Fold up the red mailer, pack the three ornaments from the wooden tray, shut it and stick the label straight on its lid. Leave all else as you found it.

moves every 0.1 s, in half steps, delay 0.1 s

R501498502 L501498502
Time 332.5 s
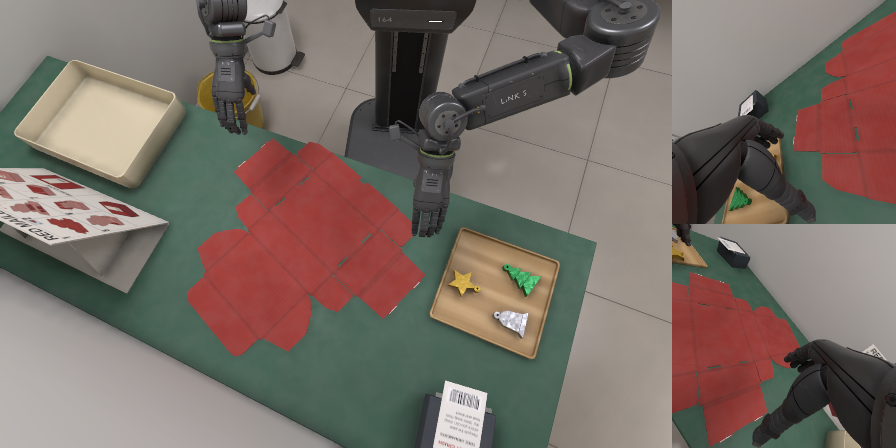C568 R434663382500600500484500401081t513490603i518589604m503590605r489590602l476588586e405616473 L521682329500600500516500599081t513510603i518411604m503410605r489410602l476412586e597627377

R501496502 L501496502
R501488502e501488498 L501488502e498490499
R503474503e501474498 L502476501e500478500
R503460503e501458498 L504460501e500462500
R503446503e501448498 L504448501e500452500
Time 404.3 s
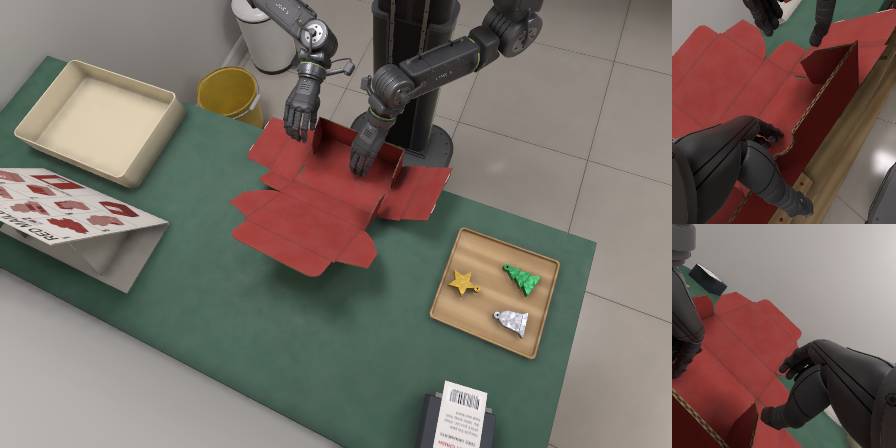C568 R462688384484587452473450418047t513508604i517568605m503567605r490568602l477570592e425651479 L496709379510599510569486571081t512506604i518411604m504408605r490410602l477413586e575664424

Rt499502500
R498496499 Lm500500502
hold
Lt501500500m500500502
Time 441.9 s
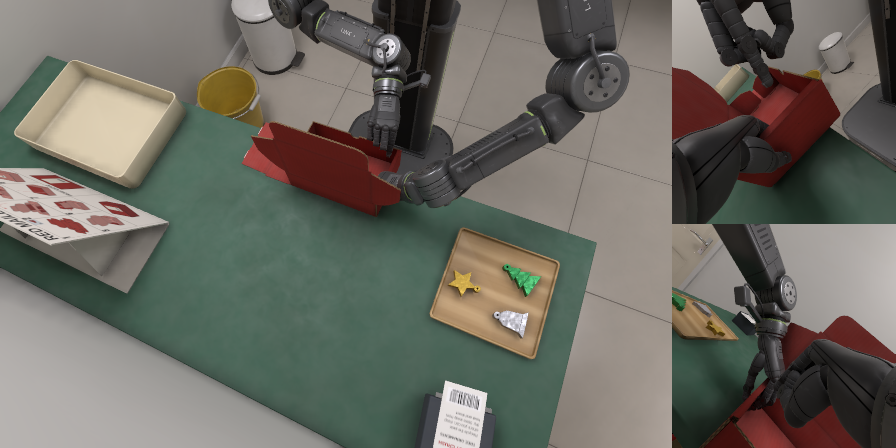C568 R508687365491584446488445417000t518537567i514541605m505537562r491534556l481533550e457665458 L508707349500600500585500447003t514452601i517436605m504437604r490439601l477439592e588639367

hold
R499500502498500499500
hold
R499500502
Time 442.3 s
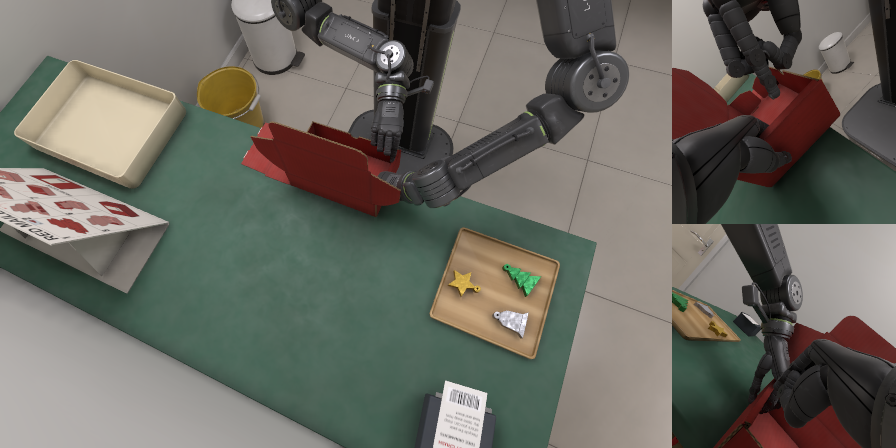C568 R510688364492583445488444418000t518537567i514541605m505537562r491534556l481533550e458665457 L508707349500600500585500447003t514452601i517436605m504438604r490439601l477439592e588639367

hold
hold
R499506504500494500500
R498516506500488500500
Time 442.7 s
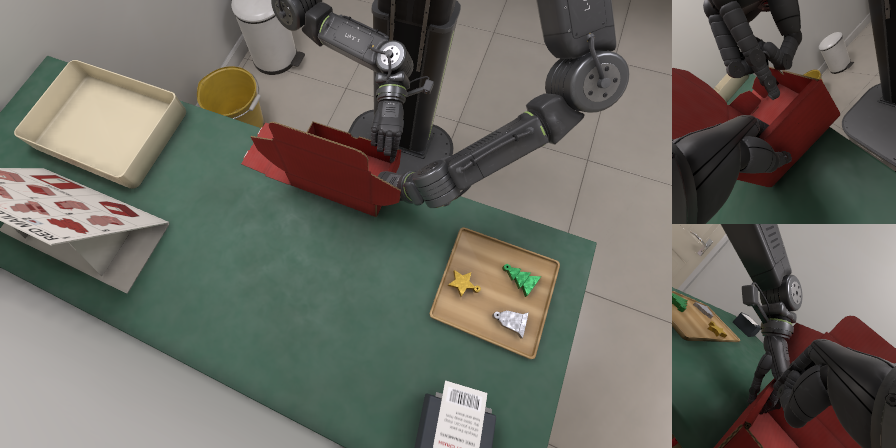C568 R510689364492583445488444418000t518537567i514541605m505537562r491534556l481533550e458665457 L508707349500600500585500447003t514452601i517436605m504438604r490439601l477439592e588639367

R496522507500486500500
R496522505
R496520505
R499518504
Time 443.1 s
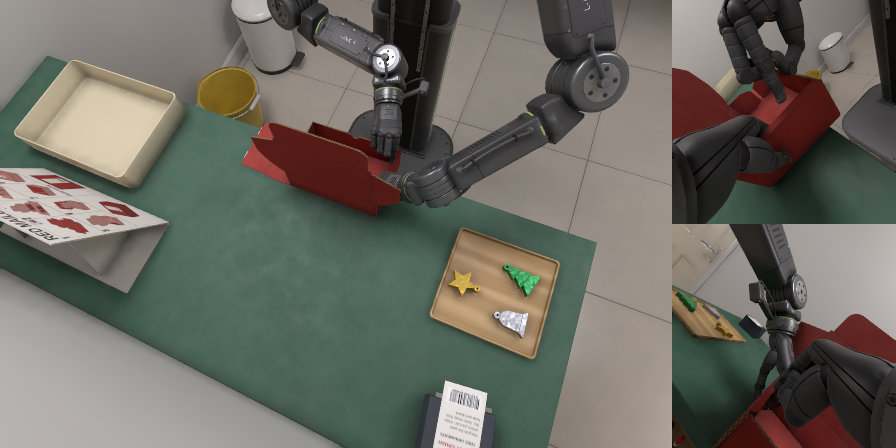C568 R509691364495583444493444417000t518537567i514541605m505537562r491534556l481533550e455665458 L508707349500600500585500447003t514452601i517436605m504438604r490439601l477439592e588639367

R499518504500498500500
R499516502
R499518502i500499500
R499520502
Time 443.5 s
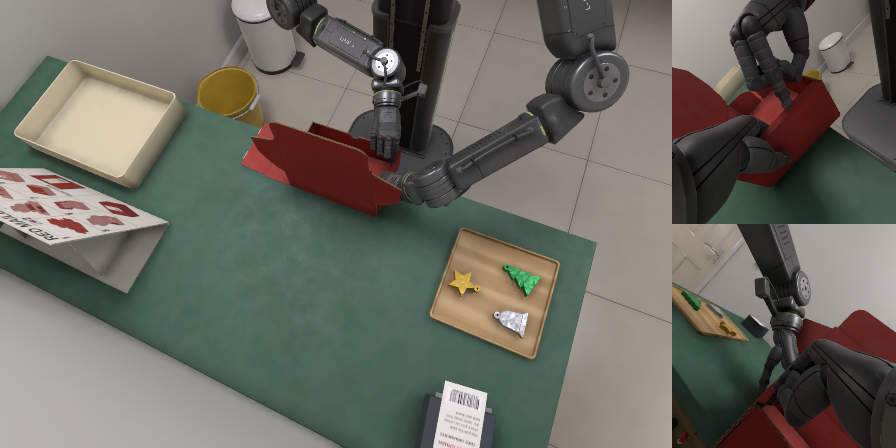C568 R509694364496583444494444417000t518537567i514542605m505537562r491534556l481533550e455664458 L508707349500600500585500447003t514452601i517436605m504438604r490439601l477439592e588639367

R498524501
R498528501i501496499
R496528501
R496528499i501494498
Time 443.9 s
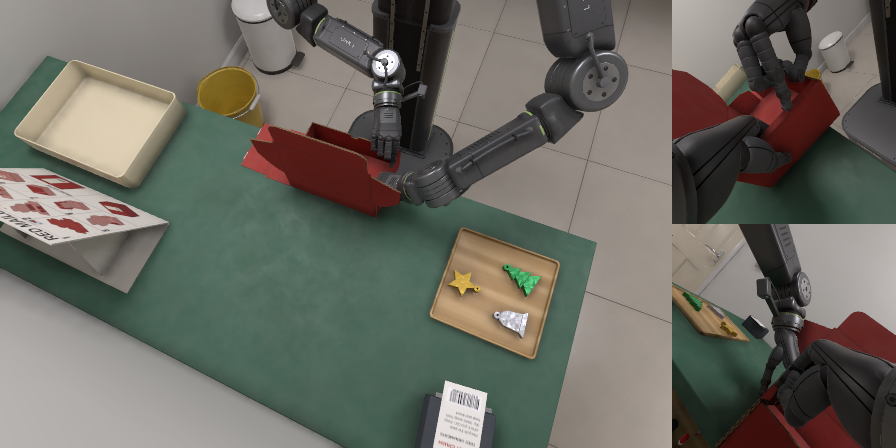C568 R510695365496582443494443418000t518537567i514545606m505537562r491534556l481533550e455664458 L508707349500600500585500447003t514452602i517436605m504438604r490439601l477439592e588639367

Ri501493498
hold
Ri502490497
Ri502489497
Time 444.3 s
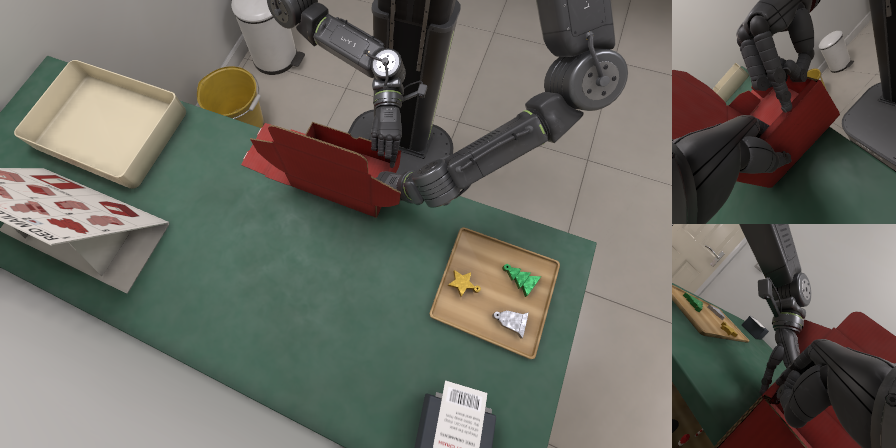C568 R510695365496582443495442418000t518537567i513548607m505537562r491534556l481533550e455665458 L508707349500600499585500447003t513453602i517437605m504438604r490439601l477439592e588639367

Ri502488496
R493526494i502487496
R495530495i502486495
Ri503485495
Ri503484495
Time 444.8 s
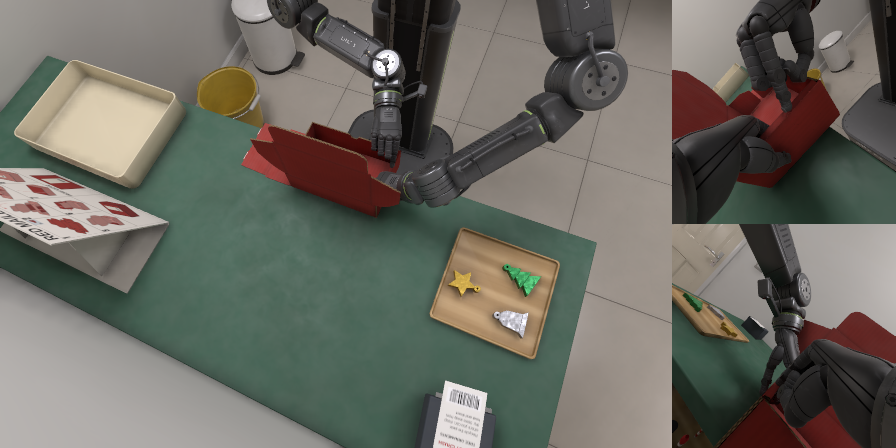C568 R510695365496582442495442419000t518537567i513548607m505537562r491534556l481533550e455665458 L508707349500600499585500447003t513453602i517437605m504438604r490439601l477439592e588639367

Ri503483494
Ri502482493
R495530495i502481493
Ri503480493
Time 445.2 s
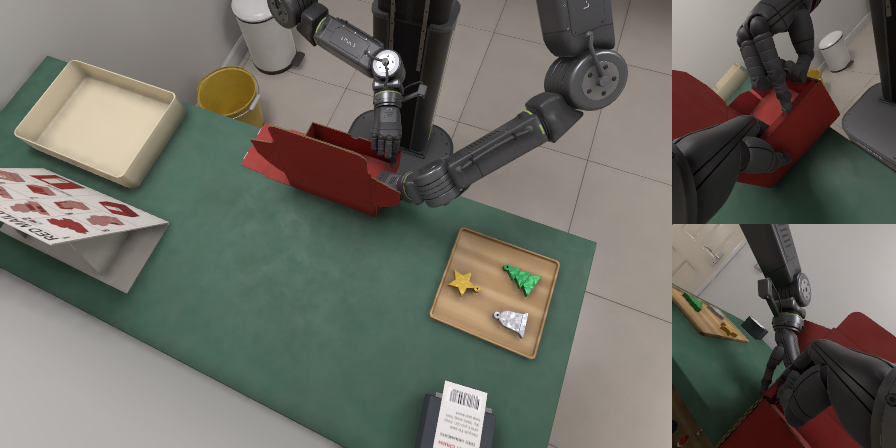C568 R510695365496581442494442419000t518537567i513548607m505537562r491534556l481533550e456665458 L508707349500600499585500447003t513453602i517437605m504438604r490440601l477439592e588639367

Ri503479492
Ri502479492
Ri502478491
Ri503477491
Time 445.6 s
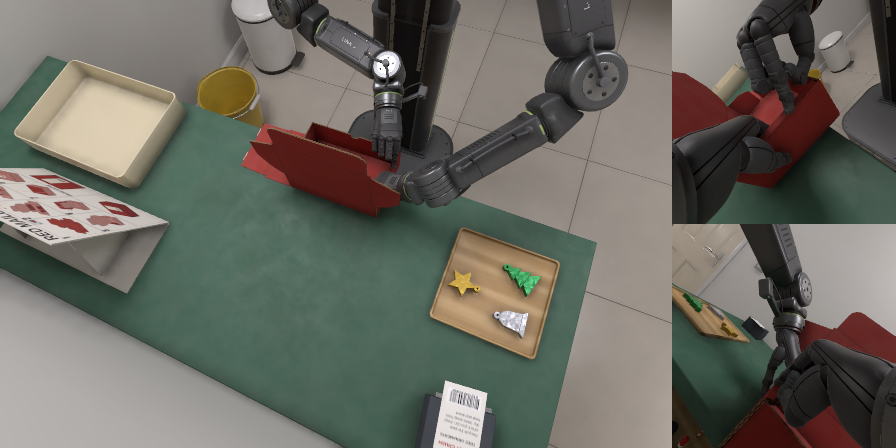C568 R511695364497582442495442419000t518537567i514546606m505537562r491534556l481533550e456665458 L508707349500600500585500447003t513453602i517437605m504438603r490440601l477439592e588639367

R489522501 Lt501477485i501521494m500509496l500499500
R489514501i505477490 Lt500481489i501518495m500508497r500505498
R489504503i505476489 Lt499485491i501516496m500507497
R489496503i506476489e492500498 Lt498487493i500515497m500506498r500504499
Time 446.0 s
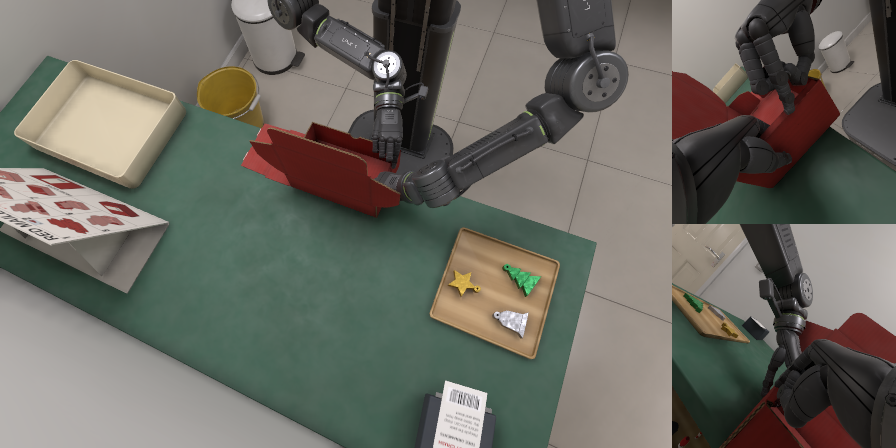C568 R511695364497582443495443418000t518537567i514544606m505537562r491534556l481533550e456665458 L508707349500600500585500447004t513453602i518437605m503438603r490440601l477438592e588639367

R490488506i506476488e490500497 Lt498488493i500514497
R492482506i506477488 Lt497489494i500514497m500505498r500503499
R494482507i505480488 Lt497490494
Lt497489495l500501500
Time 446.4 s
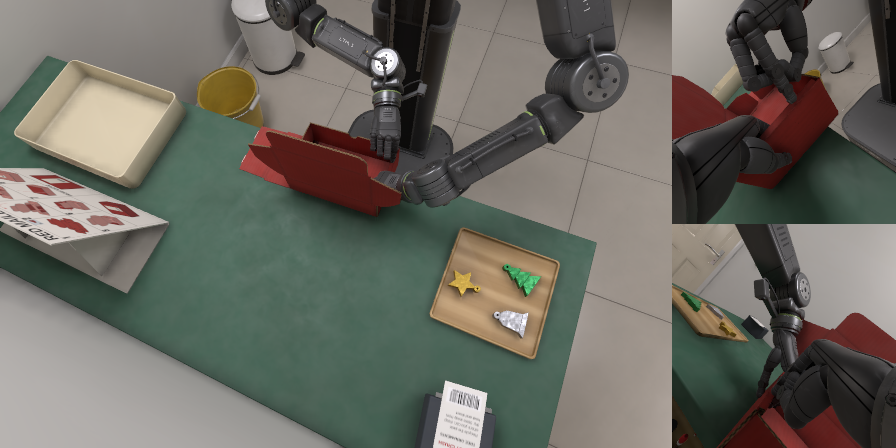C568 R509693364496583444495444417000t517536568i516531601m505537562r491534556l481533550e455665458 L508707349500600500585500447004t514454602i518436605m503438603r490440601l477438592e588639367

Ri502492495 Li500513497
Ri499504502 Li500512497
Ri498507504 Lt499486493i500513497m500506499r501502500
Ri499506503
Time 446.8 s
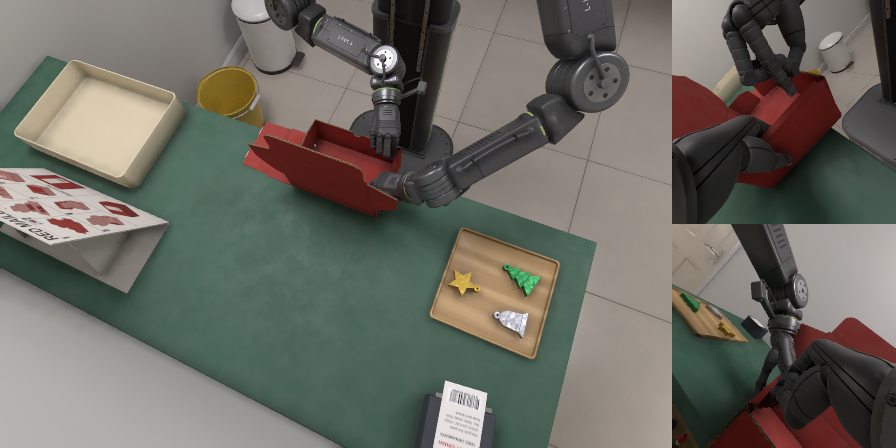C568 R509692364496583444495444417000t517536568i516530600m505537562r491534556l481533550e454665458 L508707349500600500585500447004t513455603i518438605m503438603r490440601l477439592e588639367

Rt500501500i499506502
Ri499503501
Ri499505502
Ri500502501 L499498504
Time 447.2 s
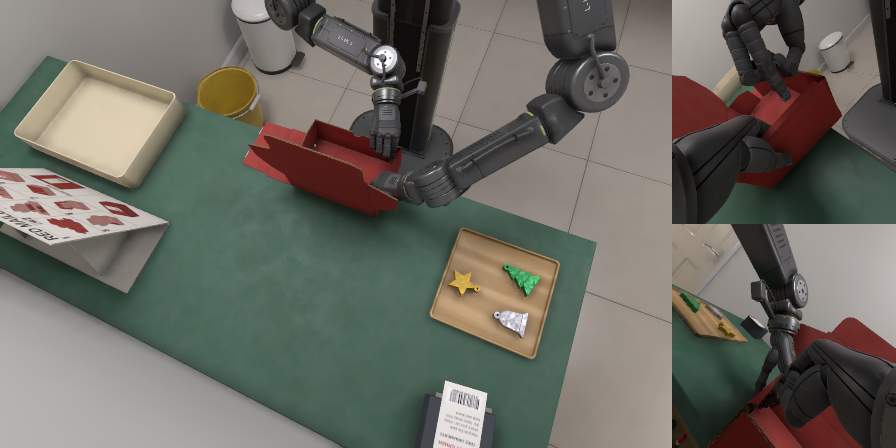C568 R509692364496583444494444417000t518537568i515537603m505537562r491534556l481533550e454665458 L508707349500600500585500447004t513455603i519438605m503439603r490440601l477439592e588639367

Ri500502501
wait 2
R502502501
R504506499500502500500
R504510499
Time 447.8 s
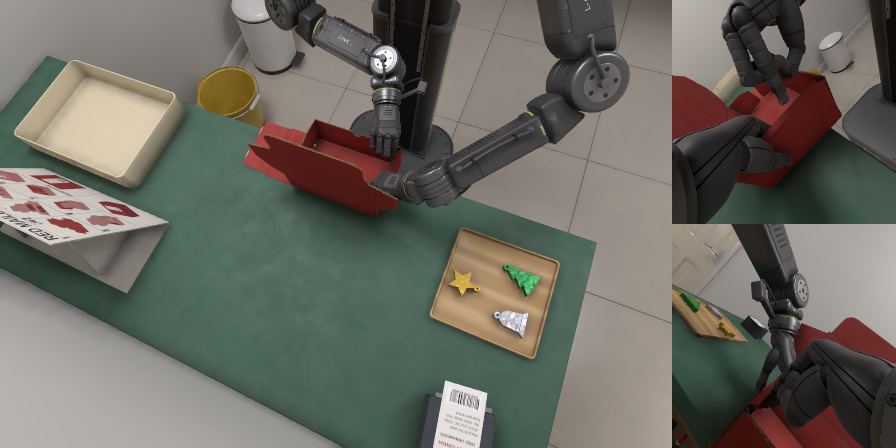C568 R509692364496583444494444417000t518537568i515540605m505537562r491534556l481533550e454665458 L508706349500600500585500447004t513455603i519438605m503439603r490440601l477439592e588639367

R502512501
R499512502
R499512504
R497514503
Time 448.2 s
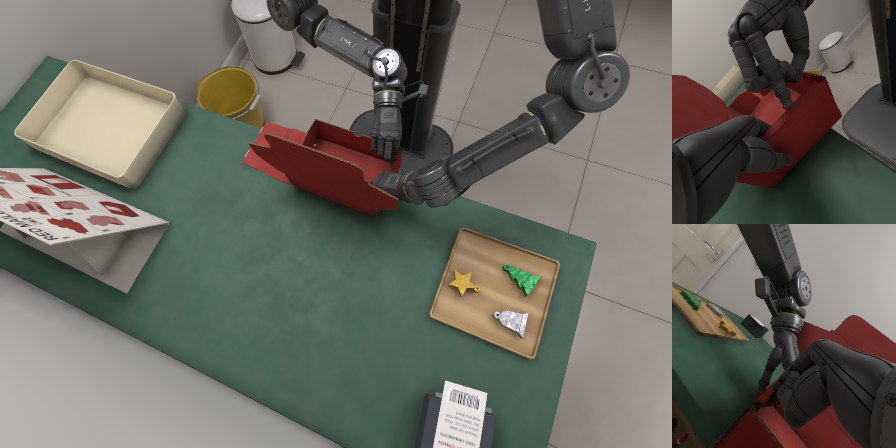C568 R510694364495583444494444417000t518537568i515540605m505537562r491534556l481533550e455665457 L508707349500600500585500447004t513455603i519438605m503439603r490440601l477439592e588639367

R497516503
R497520503
R498524501i500498499
R496526501i500497499
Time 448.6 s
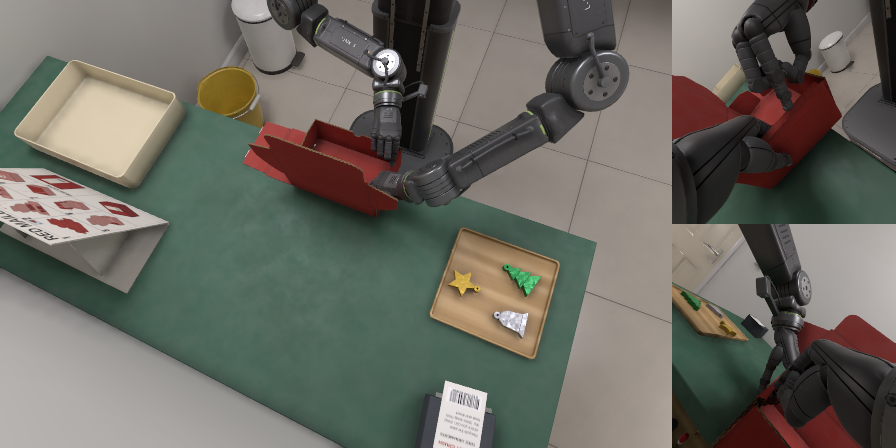C568 R510694365496583444494444418000t518537568i514543606m505537562r491534556l481533550e455665458 L508707349500600500585500447004t513455603i519438605m503439604r490440601l477439592e588639367

R494530498
Ri501494498
Ri501492498
Ri501491497
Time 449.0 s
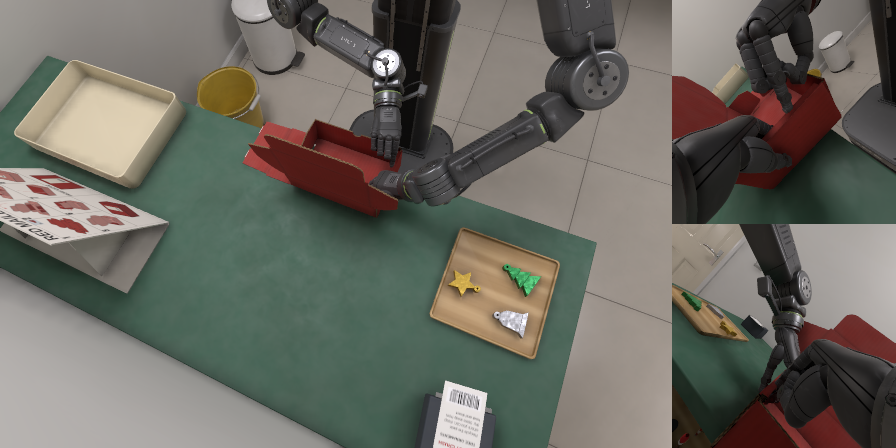C568 R510695365496582443494443418000t518537568i513546606m505537562r491534556l481533550e455665458 L508707349500600499585500447005t512456603i519438605m503439604r490440601l477439592e588639367

Ri501490497
Ri501492498 Lt501485493i499512497m501505498r499502500
Ri501491497
Ri502490497 Lt502481490i499515496m501506498r500503499l500501500
Ri502489496 Lt505467478i499523492m501510496r500505498l500502500
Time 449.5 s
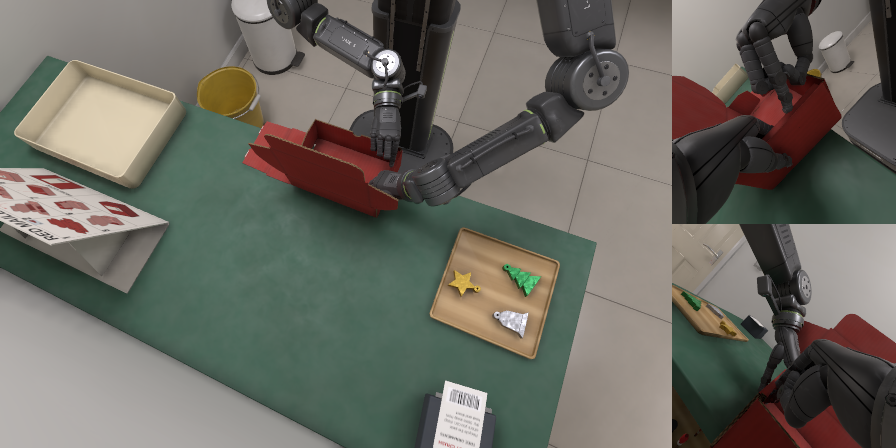C568 R510695365496582443494443418000t518537568i514545606m505537562r491534556l481533550e455665458 L508706350500600500585500447005t512456603i518438605m503439603r490441601l477439592e588639367

Ri502488496 Lt506464474i499525491m501511496r500506498
Li499525491m501511496r500505499l500502500
Ri502487495 Lt506464474l500502500
Ri502486495 Ll500502500
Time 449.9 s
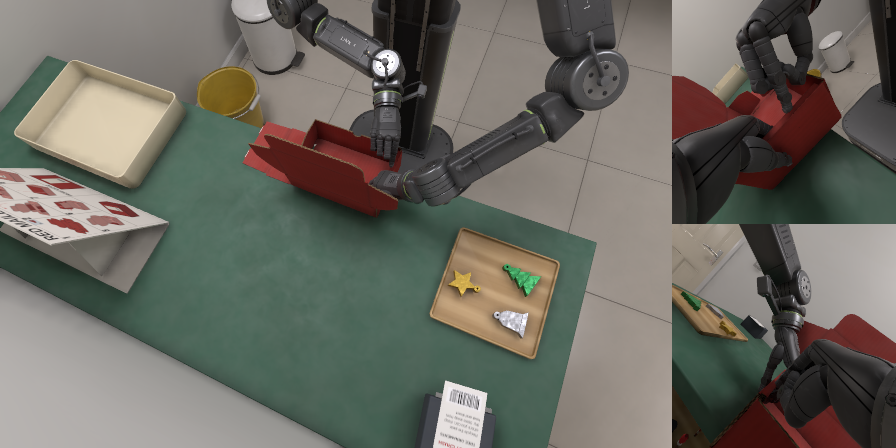C568 R510695365496582443494443418000t518537568i514545606m505537562r491534556l481533550e455665458 L508707349500600500585500447003t513455603i518439605m504440603r489441601l477441592e588639367

Ri503485495
Ri503485494
Ri503483493 Lt506464473m500511496l499500500
Ri499484494
Ri500483493 L498498501
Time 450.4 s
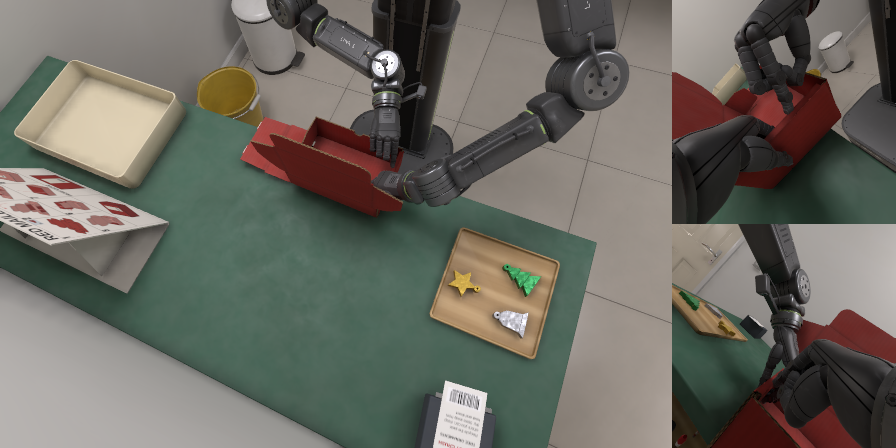C568 R509695364496582443493442419000t518537568i517544606m505537562r491534556l481533550e455665458 L508706349500600500585500447003t513456603i518439605m504440603r490442601l477442592e588639367

R498526499 Lr501505498l500499500
hold
Ri504483493
hold
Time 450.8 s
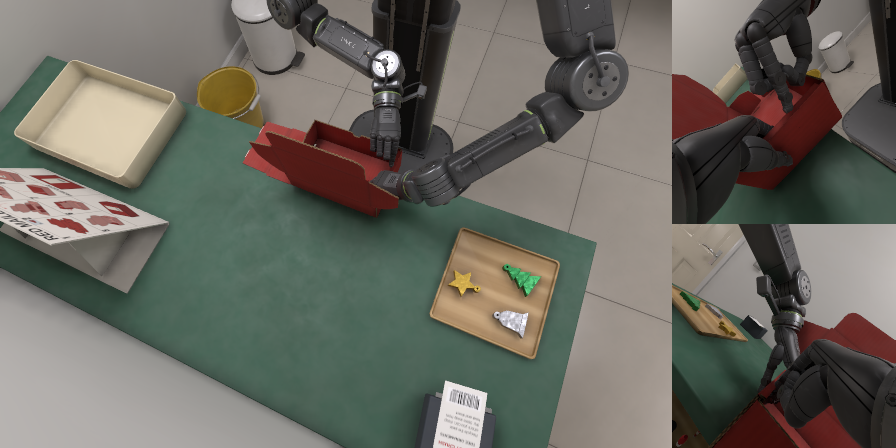C568 R509695365496582443494442418000t518537568i514543605m505537562r491534556l481533550e455665458 L508706349500600500585500447003t513455603i518439605m504440603r490442601l477441592e588639367

Ri504482492
R496518499 Lt502479489i499513496m500506498r500502499
R496506499 Lt500499500i500501500m500501500r500501500
R498492499i505480490 Lt500501500i500499500m500499500r500499500l500499500
R498480501i505480490 Lt500501500i500499500m500499500r500498500l500498500
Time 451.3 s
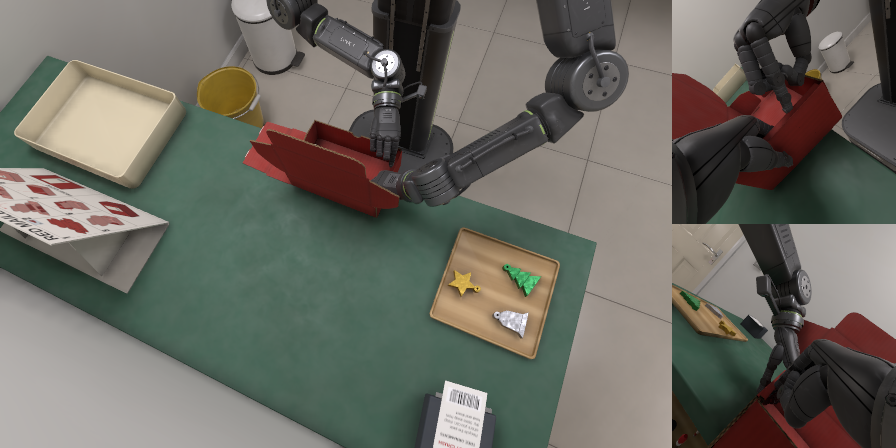C568 R509695364496582443494443418000t518537568i514542605m505537562r491534556l481533550e455665458 L508706349500600500585500447006t513457604i518438605m504439604r490441601l477441592e588639367

R489464511506500500500 L502488501t500502500i500498500m500498500r500498500l500497500
R470450525513500499500i502494497e466494511 L501472502t500502500i500498500m500498500r500497500l500496500
R447436539519500499500i498509505e447488518 L499452504t500515500i500492500m500490501r500491501l500492500
R426428550526500497500i498508504e431484522 L499436504t500526500i500487500m500485501r500486501l500487500
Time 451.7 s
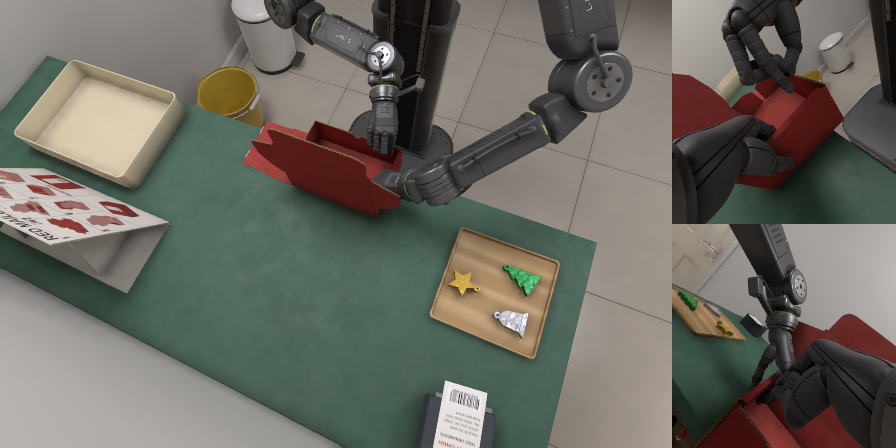C568 R507689366496585447493447415000t517537568i517529599m505537562r491534556l481533550e454665459 L508704349500600500585500447011t513459604i518435605m504437604r490438601l477437592e589639367

R408436555530498498500i499506503e416476526 L499424504t499527500m500486501r500487501l500491500
R393452555532494498500i499505502e397466527 L497414503500496500500t499519500i499495500m500493500r499493500
R383470555529490500500e381452531 L494420507502488501500i499500500m500499500r499499500l500501500
R375482552527486501500e369436532 L488442513501474502500i499503500m500503500r500502500l500502500
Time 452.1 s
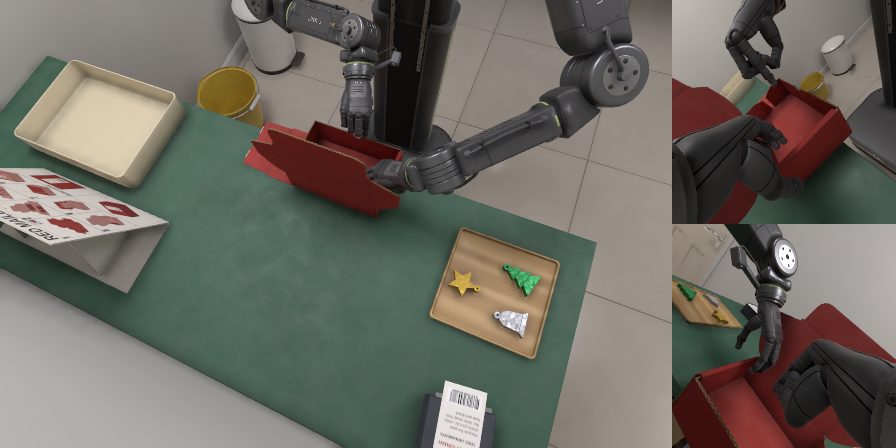C568 R492680374498592461494461408000t518537568i515539604m505537562r491534556l481533550e441661463 L508692349500600499585500448051t512487604i518424605m504422605r490424602l477427592e592634365

R372488549527484501500 L483466516501462502500i500504500m499504500r500504500l500503500
R368492548527484501500 L480482519501456504500i500505500m499504500r500504500
R369492546527484501500 L480488521501452504500i500504500m500504500r500505500
R368494548527484501500 L480490521501452504500i500504500m500504500r500504500
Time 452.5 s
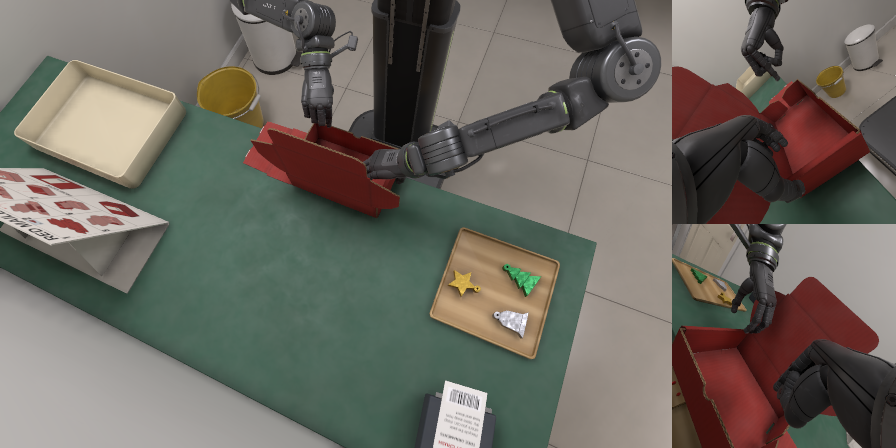C568 R473679383500597474502474403000t518537568i514540605m505537562r491534556l481533550e420650469 L505686351499600500594501465049t512489604i517428605m503426605r489428602l477430592e596633365

R391492540523488500500 L480490521500452506500i500503500m500505500
R428494528515492500500 L480490521500452506500m500504500
L479490523500452506500
L480488521501452504500i500501500
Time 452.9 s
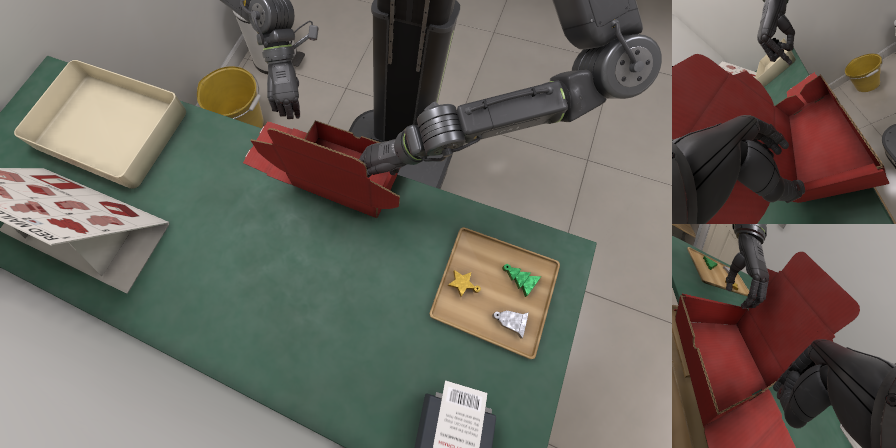C568 R457678389501599485509485401000t518537568i514540605m505537562r491534556l481533550e405634475 L502685355496600500600504491045t512489604i517432605m503432605r490432602l477430592e598634369

L480488521500450506500
L480488521501450504500
L483490518499458504500
hold
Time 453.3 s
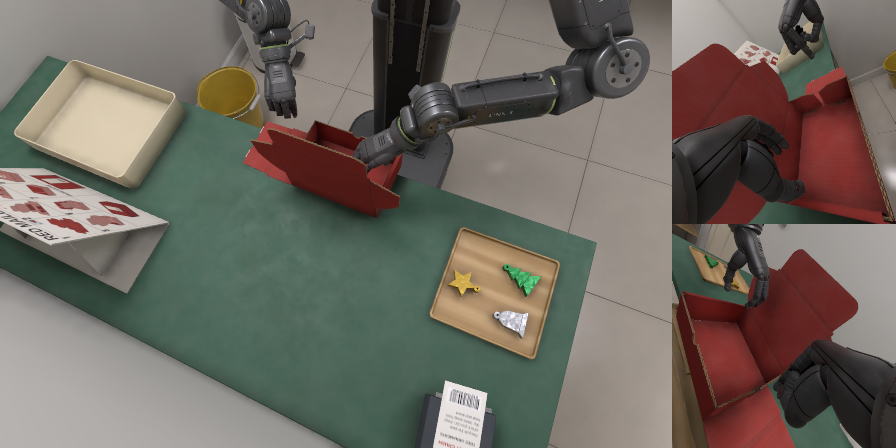C568 R456678389501599486509486401000t518537568i514540605m505537562r491534556l481533550e403632475 L499683358494600499598506518044t512489604i517432606m503432605r490432602l477430592e598639373

L495496505499486502500
hold
hold
L501500502
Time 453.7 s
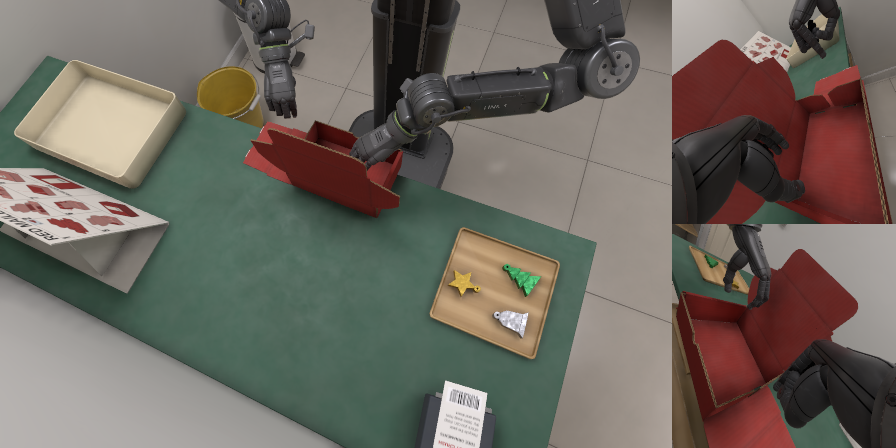C568 R456678389501599486509486401000t518537568i514540605m505537562r491534556l481533550e403632475 L497683358493600498596507526044t512489604i517432606m503432605r490432602l477430592e597642376

hold
Lt504499501i500497500
Lt525486499i501484498m500490502r500497500
Lt542466488i503465491m500469499r499487500l497493498
Lt541449473i504459484m500451489r498467495l494482493
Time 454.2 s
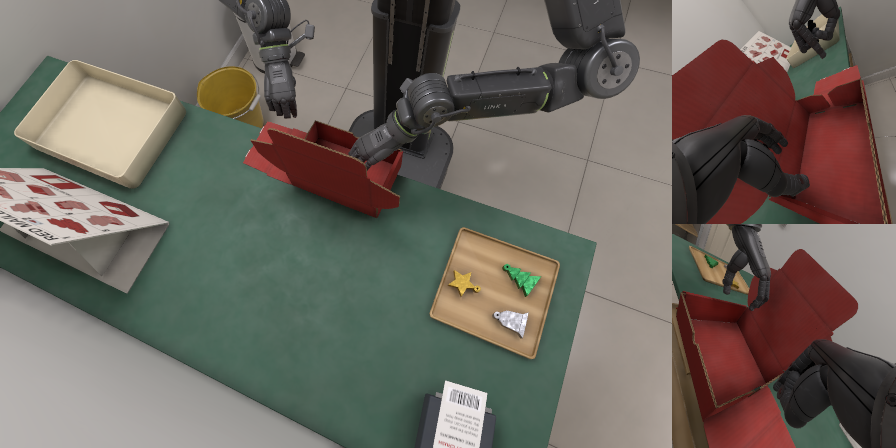C568 R456678389501599486509486401000t518537568i514540605m505537562r491534556l481533550e403632475 L497683359493600498596507526045t527483605i518423605m503427607r489430602l477430592e597642376

Lt518442463i504465479m500452480r496455484l492475487
Lt490451467r497462481l493477485
Lt485471480l495485488
Lt489490493i499500500m500498498r499494494
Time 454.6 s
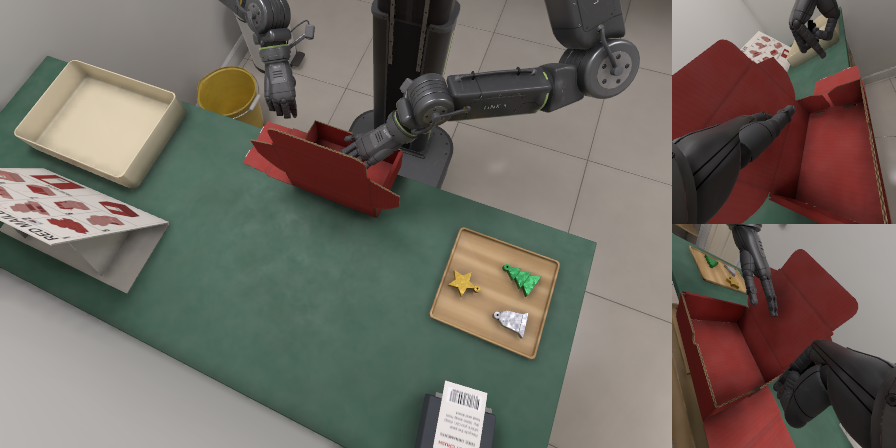C568 R456678389501599486509486401000t518537568i514540605m505537562r491534556l481533550e403632475 L497683359493600498596507526028t554418566i522382584m503374589r486383587l469403578e597642376

Lt498505504i494519515m500517512r500505504l499499499
Lt497519511i491547524m500561515r501541517l501514509
Lt488530511i494568518m501585487r505576500l508550510
Lt477537503i498561506m502569463r506576469l513565485
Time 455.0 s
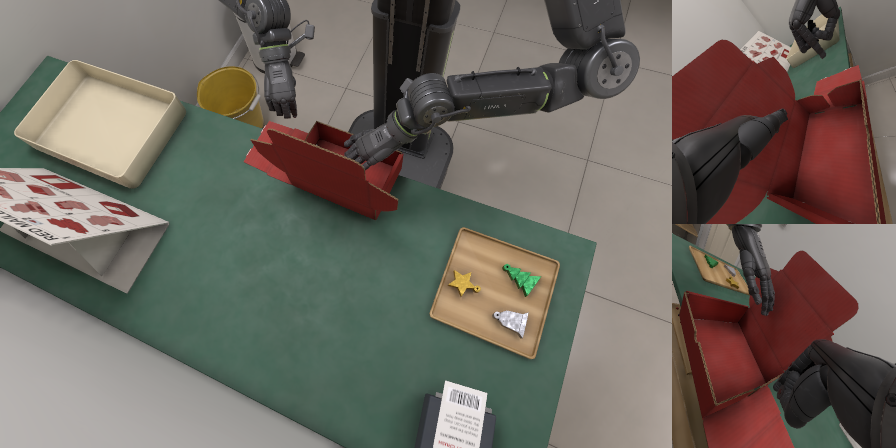C568 R456678389501599486509486401000t518537568i514540605m505537562r491534556l481533550e403632475 L497683359493600498596507526000t546424571i515411603m503413605r486404598l468408581e597642376

Lt476533496i501536498m502532461r504545459l512550468
Lt484521495l508520469
Lt490510498m500501493
Lt496502498r500501495l501501495
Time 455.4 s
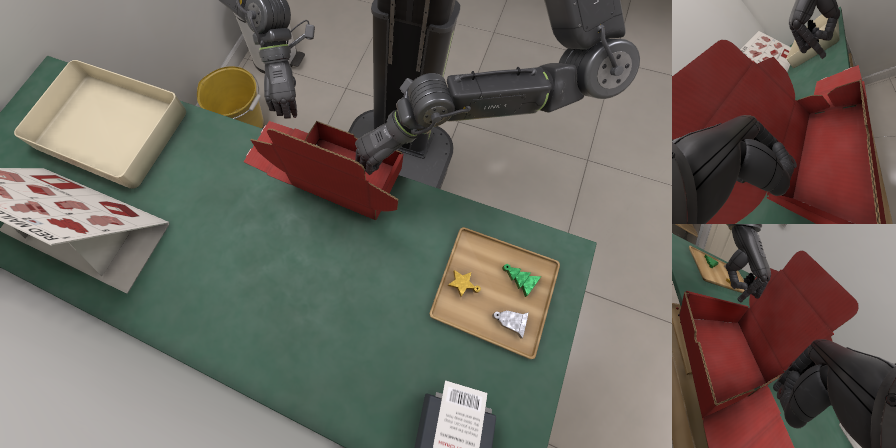C568 R456678389501599486509486401000t518537568i514540605m505537562r491534556l481533550e403632475 L497683359493600498596507526000t522461570i514458605m505464564r492466561l481467555e597642376

Rt500500502i500503501 Lt499501499r500500495l500500496
Rt499498515i499515504m500501510r500499504l500500501 Lt499501499
Rt497484532i500532503m499511528r500501521l501498512 Lt499501499
Rt496464534i501540500m498537540r498523542l499509532 Lt499501499
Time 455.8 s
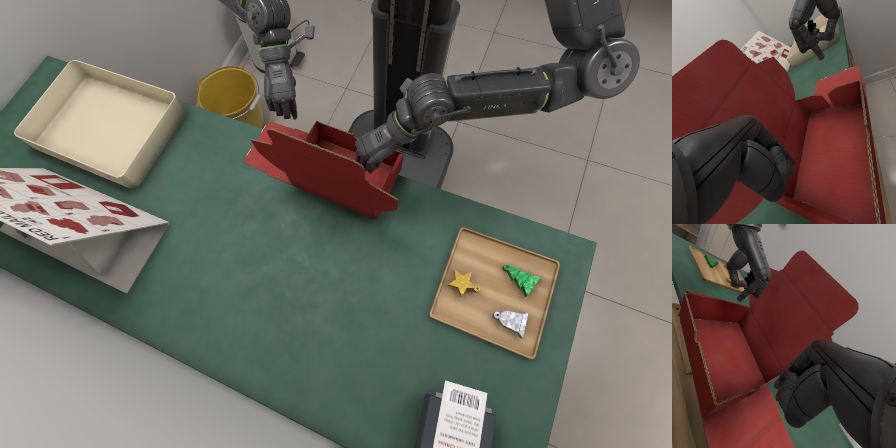C568 R456678389501599486509486401000t517537571i514544606m505536565r491534556l481533550e403632475 L497683359493600498596507526000t519462569i515459605m505464562r492466556l481468550e597642376

Rt496456521i504536497m499548532r498546541l496536539 Lt499500499
Rt498467506m500537515r497553524l494555523
Rt499483498m500520501r500533506l497542506
Rt500493498m500510499r500517499l499522495
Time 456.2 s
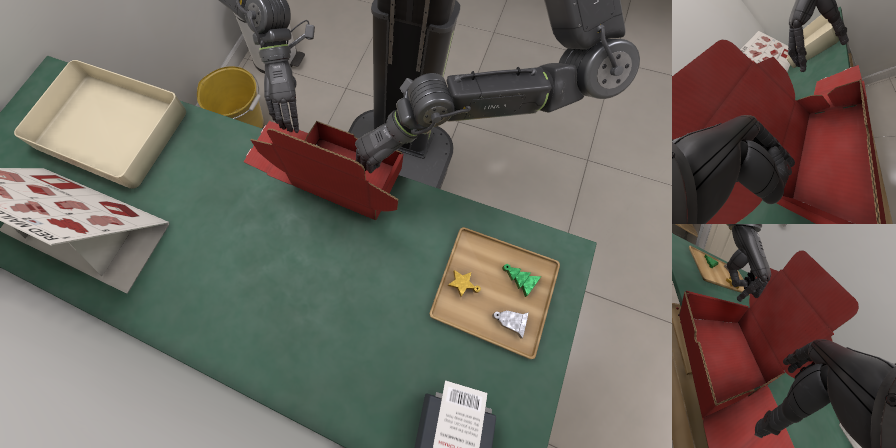C568 R456678389501599486509486401078t513494604i517586605m504582606r489580603l477573592e403632475 L497683359493600498596507526000t518463568i515459605m505464562r492466555l481468550e597642376

Rt500497499r501507499l500509496
hold
hold
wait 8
L490504507498486501500
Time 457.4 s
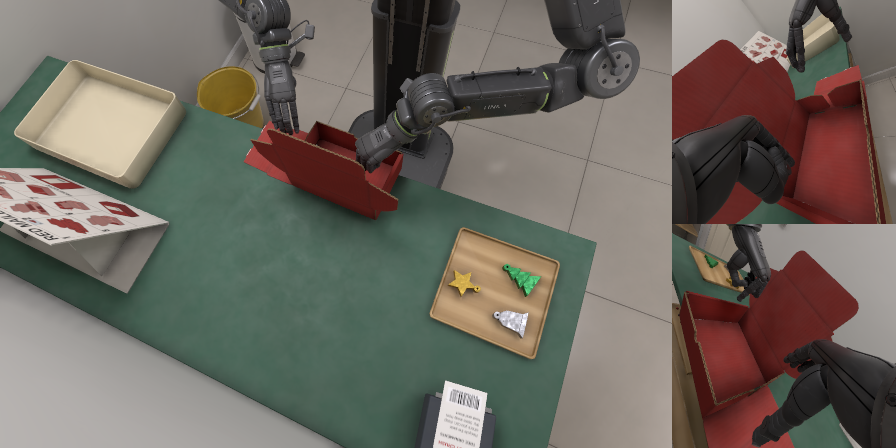C568 R456678389501599486509486401081t513490603i518588605m504590605r490590602l477586587e403632475 L497683359493600498596507526000t518463568i515459605m505464562r492466555l481468550e597642376

L477508514497472503500
L467512520496458505500
L462512523496452507500
L461512522496450507500
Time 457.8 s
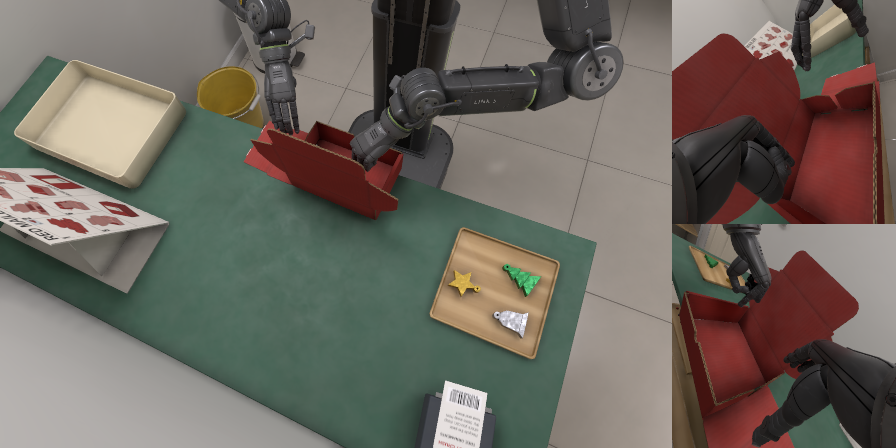C568 R456678389501599486509486401081t513490603i518588605m504590605r490590602l477586587e403632475 L494684360492600496591509540000t518463568i515459605m505464562r492466555l481468550e594647380

L462514523496452507500
R502498501 L465526519496456505500
L472542517496462505500
L482574514497474503500
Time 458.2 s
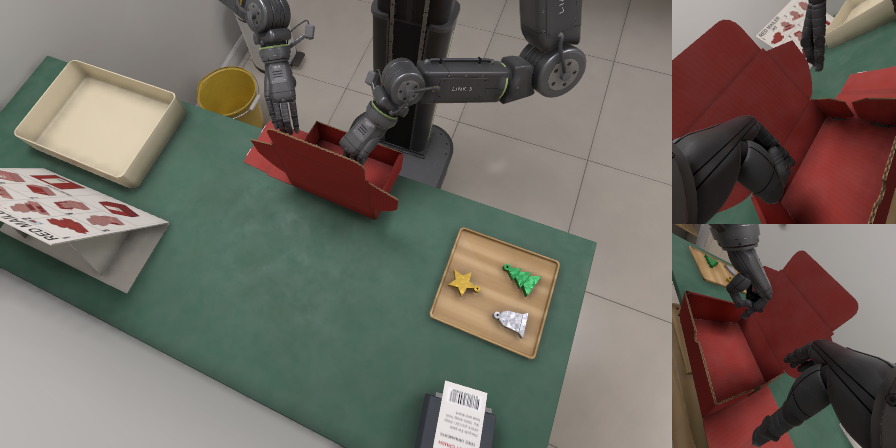C568 R456678389501599486509486401081t513490603i518588605m504590605r490590602l477586587e403632475 L488686363490599493580512559000t518463568i515459605m505464562r492466555l481468550e586656390

L492600508
L498602506e492510529
L501590502e493506517
L501570502
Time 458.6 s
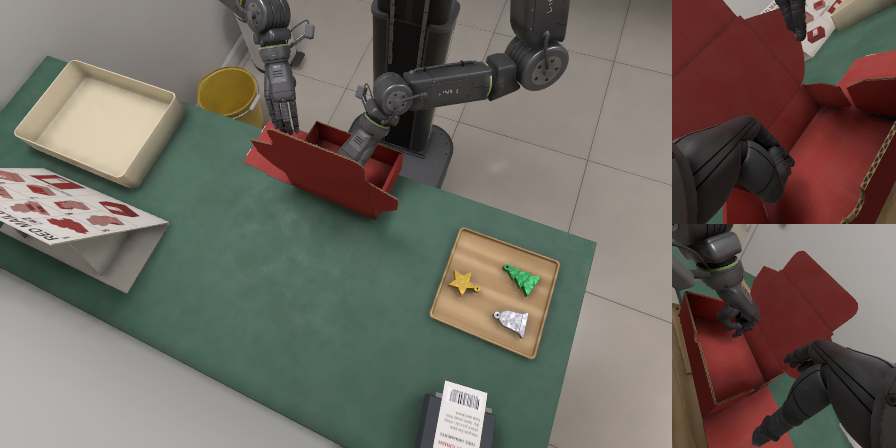C568 R456678389501599486509486401081t513490603i518588605m504590605r490590602l477586587e404632475 L486701364490599491572514568000t518463568i515459605m505464562r492466555l481468550e582660398

L501556502
L501546502
L501540502
L504528501
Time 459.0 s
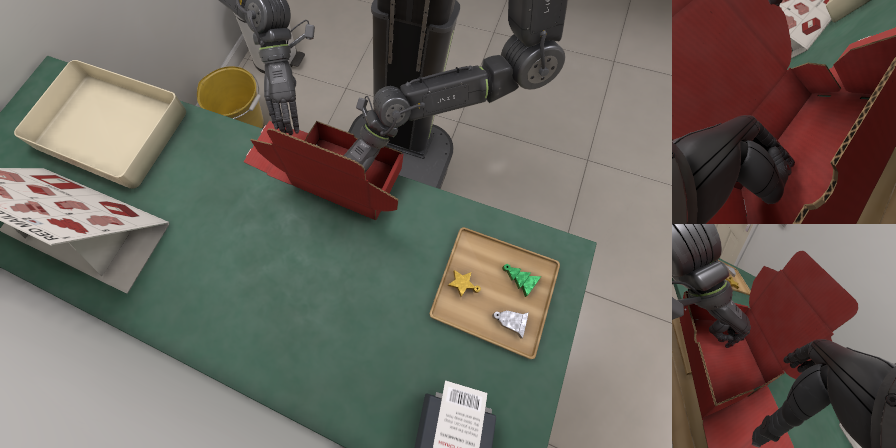C568 R456678389501599486509486401081t513490603i518588605m504590605r490590602l477586587e404632475 L486711364490599490572514568000t518463568i515459605m505464562r492466555l481468550e581661400

hold
hold
hold
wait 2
Li499499500
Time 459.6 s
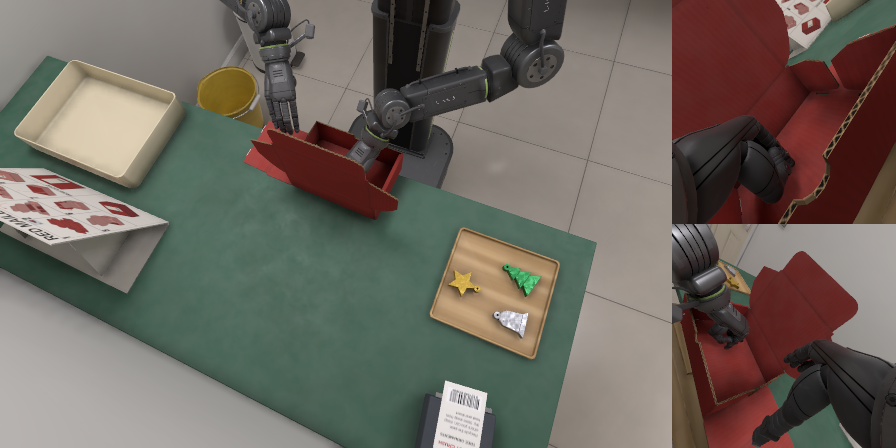C568 R456678389501599486509486401081t513490603i518588605m504590605r490590602l477586587e404632475 L486712364489599490572515568000t518463568i515460604m505464562r492466555l481468550e580661401

hold
hold
L504512501i500499500
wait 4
Re509508507
Re527528522
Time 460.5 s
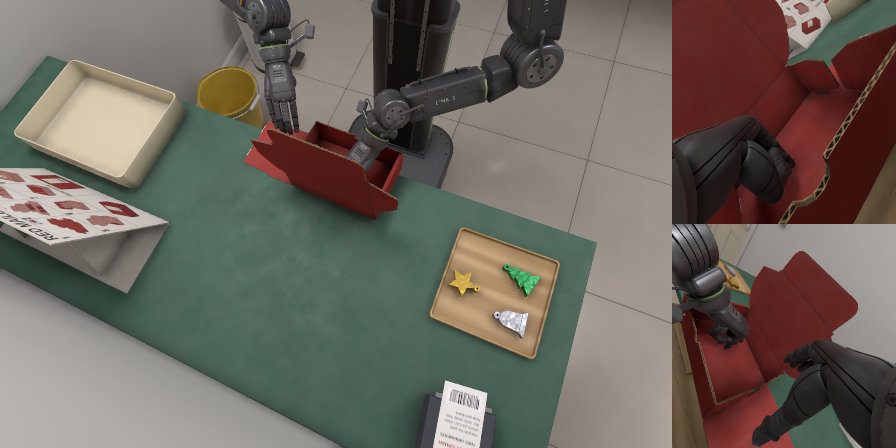C568 R456678389501599486509486401081t513490603i518588605m504590605r490590602l477586587e404632475 L485712364489599490572515568000t518463568i515461604m505464562r492466555l481468550e580661401

Re549548539
R502500501e568564548
Re584570550
Re598574550
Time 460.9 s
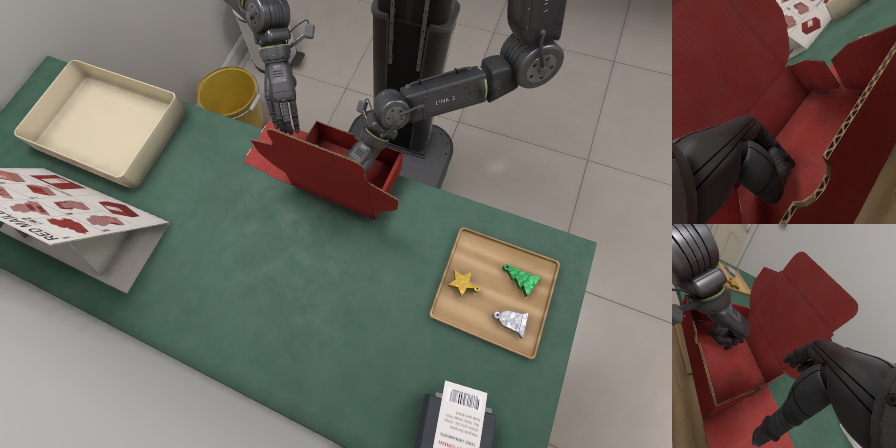C568 R456678389502599486509486401081t513490603i518588605m504590605r490590602l477586587e409638479 L485712364489599490572515568000t518463568i515461604m505464562r492466555l481468550e580661401

Re614574546
Re628572540 Li499498500
Re641568531
R496504501t500507501i500498500m500498500r500498500l500498501e644560521
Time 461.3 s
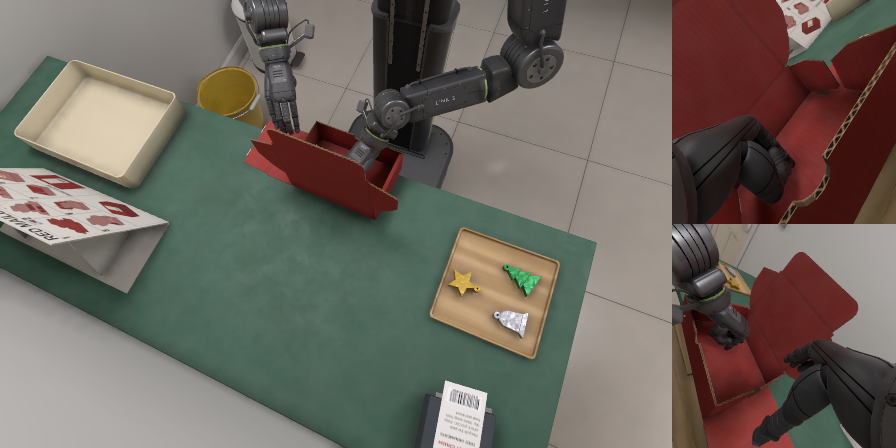C568 R456678389502599486509486401081t513490603i518588605m504590605r490590602l477586587e425649487 L485712364489599490572515568000t518463568i515461604m505464562r492466555l481468550e580661401

R475524493501498502500t500512501i500492500m500492500r500492500l500493503e595538510 Li499498500
R450546486501494502500t500516501i500489500m500488500r500488500l500490505e531512502 Li499497500
R443550495501482502500t500513500i500491499m500488500r500489500l500488503
R449536511502468501500t500506500i500490500m500488500r500489500l500495501 Li499497500
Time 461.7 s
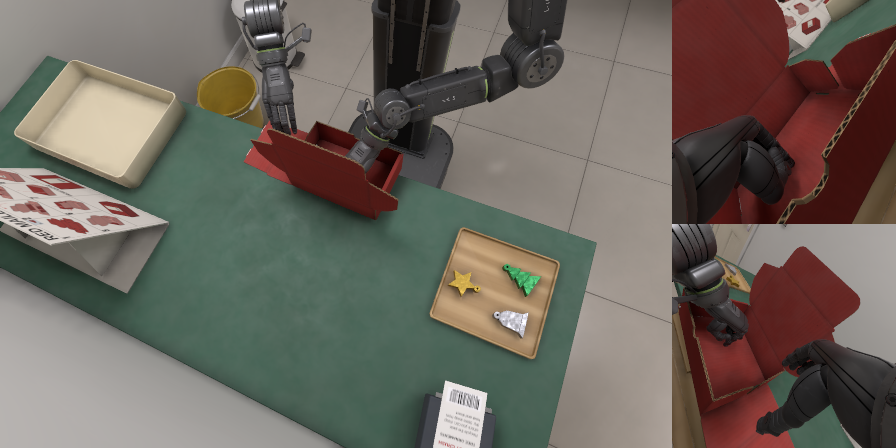C568 R453681388502599487510486401068t513501604i518579606m504583605r490583602l477579590e441656489 L486712364489599490572515568000t518463568i515460604m505464562r492466555l481468550e580661401

R461522527502458501500t500506500i500494500m500489500r500489500l500495500 Li499497500
R469514535504452501500i500494500m500495500r500495500
R473512538504450501500t500502500i500500499m499500500r500496500 Li499496501
R473514538502450501500t500508500i500497500m500499500 Li499496501
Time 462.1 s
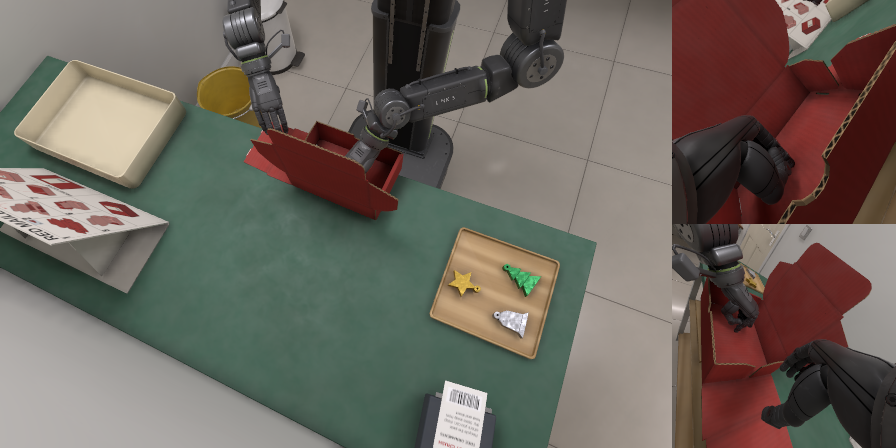C568 R446686391503599488530488405048t513509604i518570605m504569605r490570602l477571592e429649491 L486712364489599490572515568000t518463568i515461604m505464562r492466555l481468550e580661401

R468522547495454495500t500501500i500498500e428428521 Li499495501
R464532556485458487500t500506500i500496501e445426534
R459540565476464481500t500497500i500499500m500498500e465434542 Li499494501
R456546569470468479500e494460544
